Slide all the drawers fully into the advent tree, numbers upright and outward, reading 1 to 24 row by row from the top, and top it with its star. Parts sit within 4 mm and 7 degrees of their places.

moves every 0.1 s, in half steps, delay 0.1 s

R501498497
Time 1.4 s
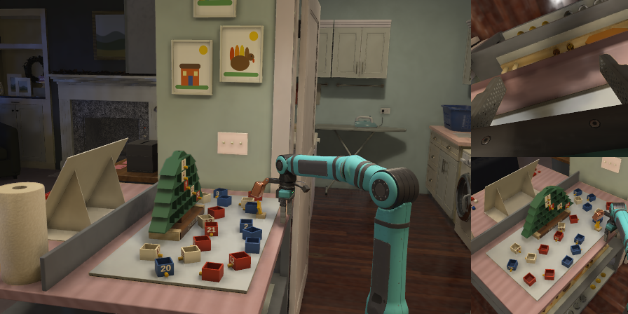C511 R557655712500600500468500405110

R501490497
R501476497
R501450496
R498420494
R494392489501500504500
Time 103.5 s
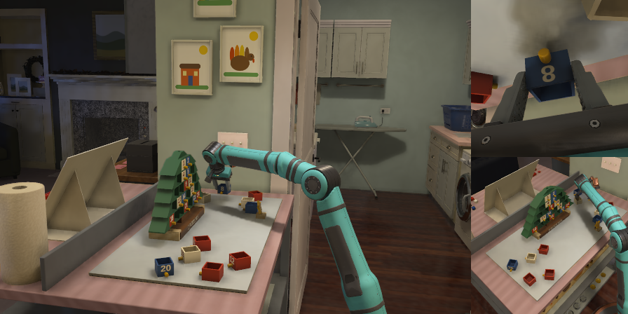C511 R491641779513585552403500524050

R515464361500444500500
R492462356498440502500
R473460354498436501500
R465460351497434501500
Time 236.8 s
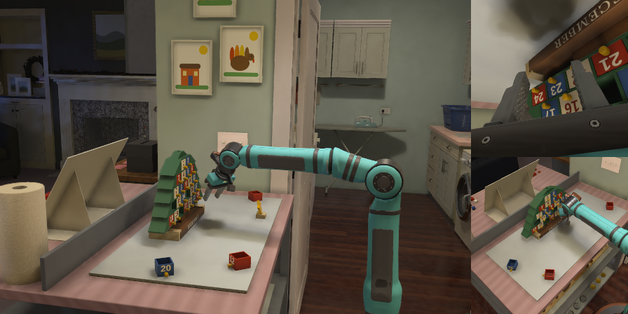C511 R479630690470585543418500443059

R541514345476580488505
R542516346474580492500
R542518346471580493500
R543518343472580496500
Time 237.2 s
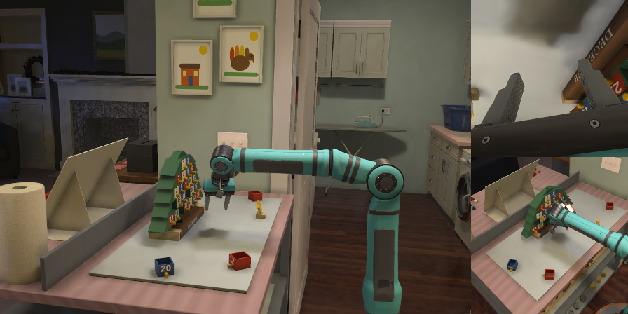C511 R486632665493591540401499486064

R542518344471580498500
R542518343472580501500
R541518345472580505500
R542518345473580509500
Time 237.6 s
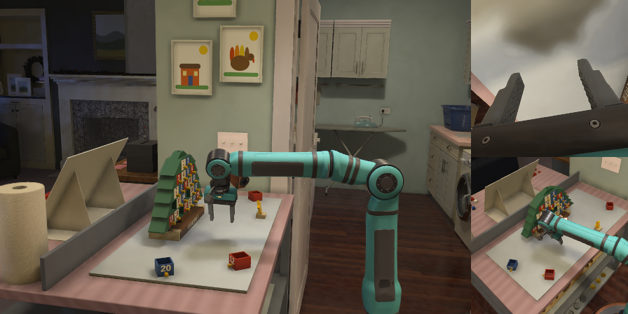C511 R493636639507596526405499531064

R541516343474580511500
R543518344474578514500
R540518345476578515500
R538518359480572516500
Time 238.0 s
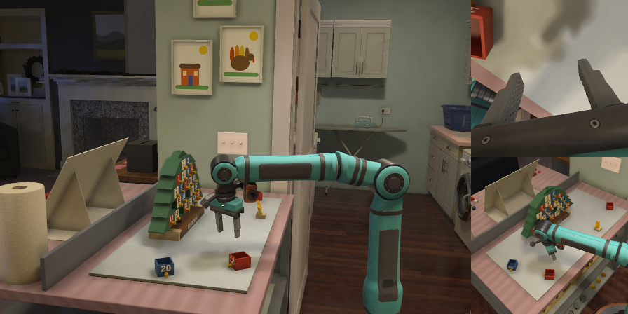C511 R499639613507599510429498570064

R533520376482562514500
R526520405486546513500
R518518437489532509500
R510514463
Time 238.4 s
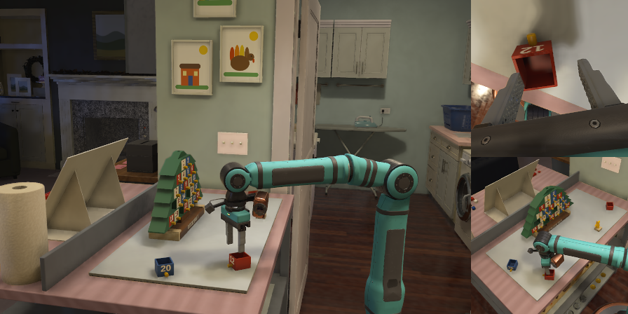C511 R503642597502600503452498588064

R506506485495508502500
R502500494
hold
hold
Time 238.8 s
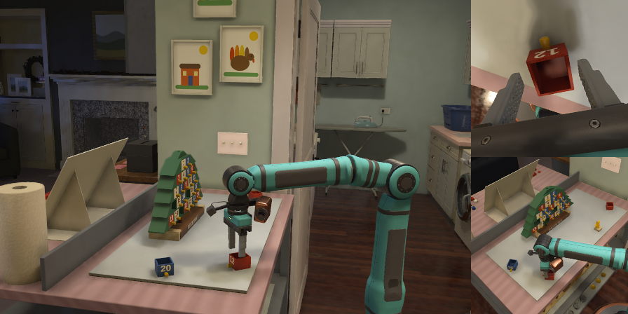C511 R504644594500600500457500590064

R503504499
R502512501
R502526501
R504534502500500500495
R504534502
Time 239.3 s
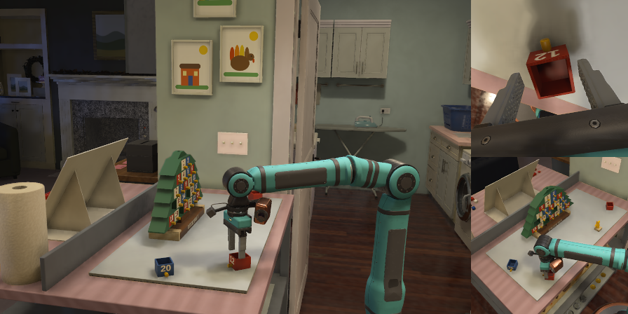C511 R504646594500600500457500590064

R504524502
R502514501
hold
hold
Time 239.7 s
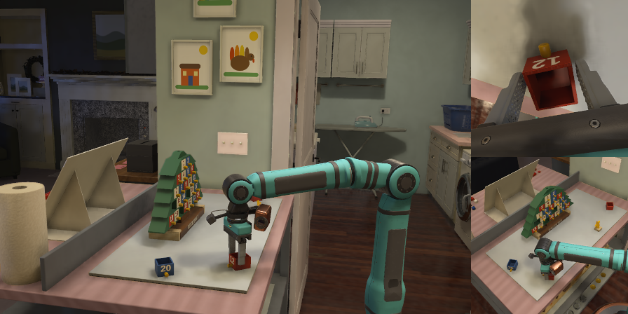C511 R504651594501600500457500590059

hold
R504496502500500500486
hold
hold
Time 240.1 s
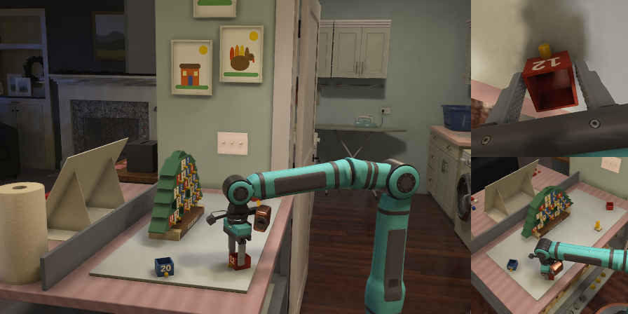C511 R504651594501600500457500590050

hold
R502498501500500500494
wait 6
R501492509499492502500
R498488519499484502500
R492484538500464500500
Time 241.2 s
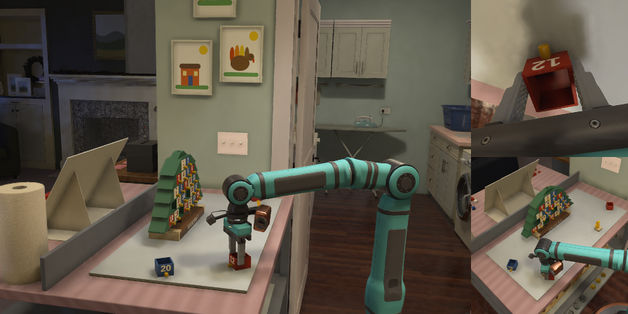C511 R504651595500600500455500589050

R486484558500444500500
R478488580500420500500
R473492595500404500500
R472496602501398501500
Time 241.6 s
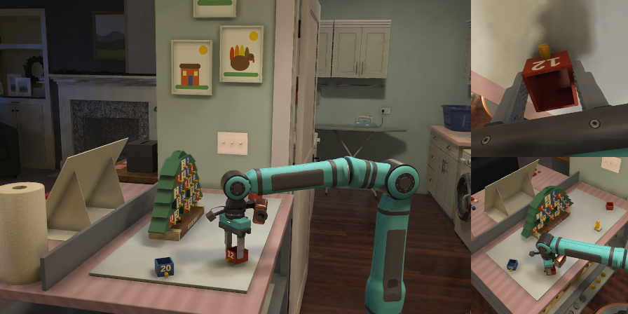C511 R502649602501600499433501574050

R473500598503404500500
R478506581503422501500
R484510560503442501500
R490510534502464501500
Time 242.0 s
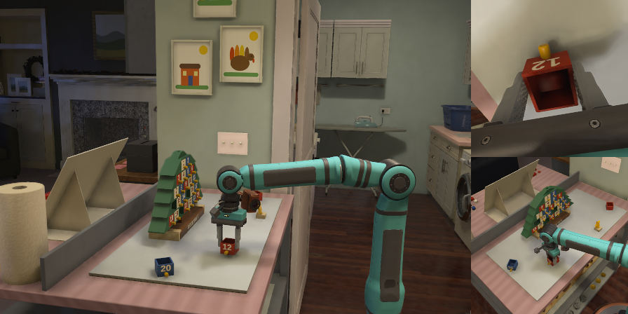C511 R496649620501600500403501523050

R497508517
hold
hold
hold
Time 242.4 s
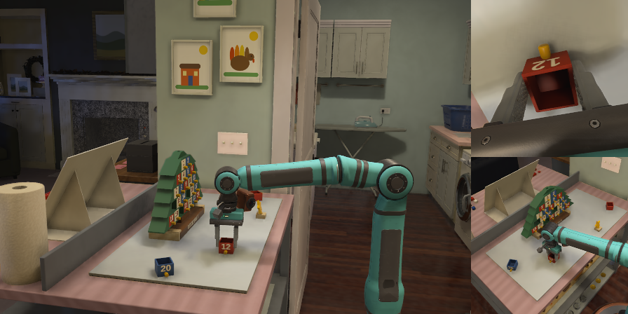C511 R495651623500600500401500512050

hold
R502498500500500500515
hold
hold
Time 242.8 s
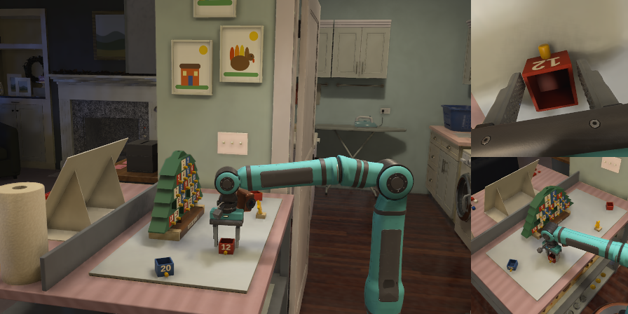C511 R495651623500600501401500512065

hold
R502498500506500499500
R502498500518500497500
R502498498538500495500
R502498495563500493500
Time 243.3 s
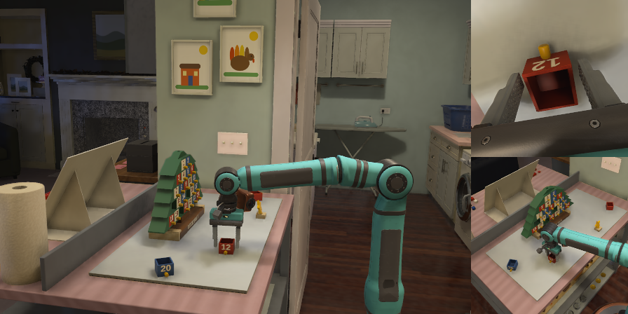C511 R495651623501600506401501512065

R502498496583500490500
R502498494594500489500
R500498496588500490494
R501496496568498492500
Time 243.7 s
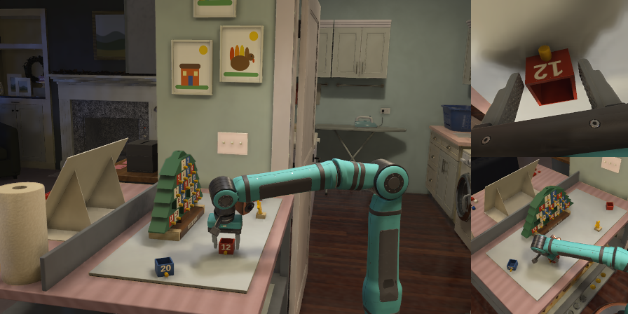C511 R496651622507587550401501512065

R500496498543498496500
R502496500522500499500
R502498502508500499486
R502498500
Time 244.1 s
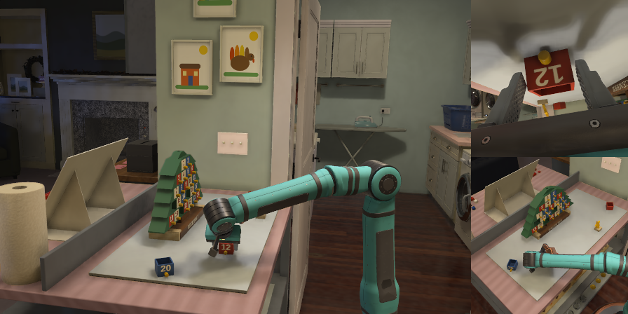C511 R495651621509571570401500512059

R502498500500500500500
hold
R504498500500500500493
R504498502500500500504
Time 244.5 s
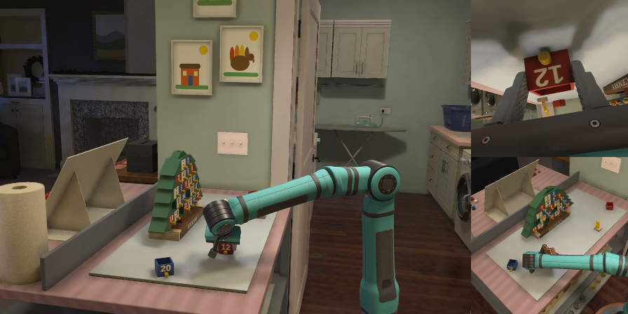C511 R495651621509570571401500512050

hold
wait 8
R501488504500494500500
R499474508500488500500
R490456517500470500500
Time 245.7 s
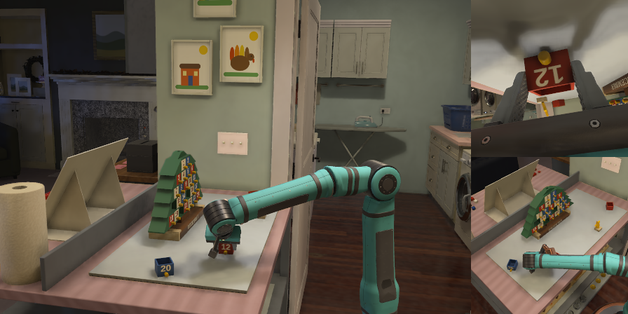C511 R495650622507570571400500510050

R478444529500454500500
R459440545500432500500
R445438560500416502500
R434444572499404502500
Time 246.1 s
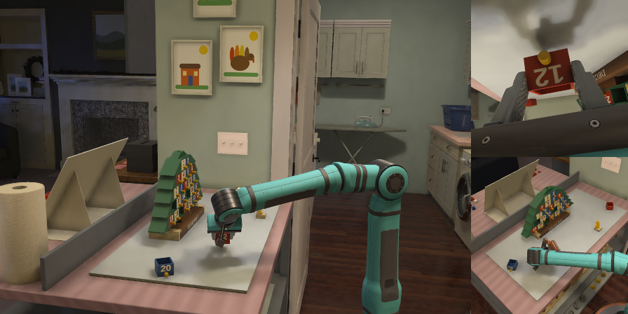C511 R489641628485571569403501477050

R432446577499400502500
R433450575500402503500
R436454571500406503500
R440458566501414504500
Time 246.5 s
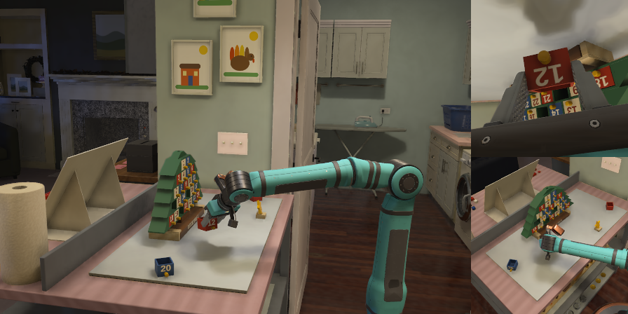C511 R479634639454572552425501434050

R444460562500422504500
R444464557502432504500
R447468552501440502500
R449474543500452502500
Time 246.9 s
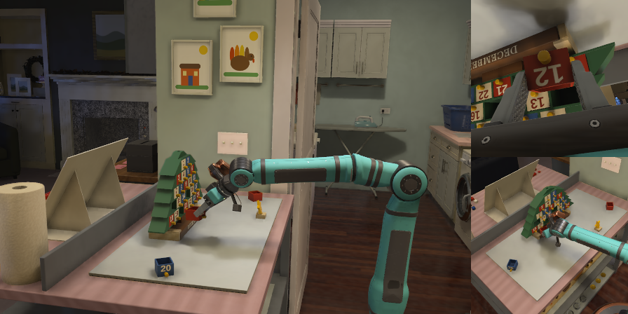C511 R468627650435572525465501406050

R461482531500468502500
R475486517500482504500
hold
R496496502
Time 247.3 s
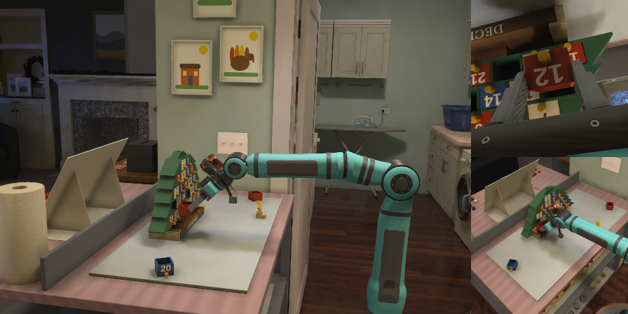C511 R462625654431571515479500402050

hold
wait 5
R502496498
hold
hold
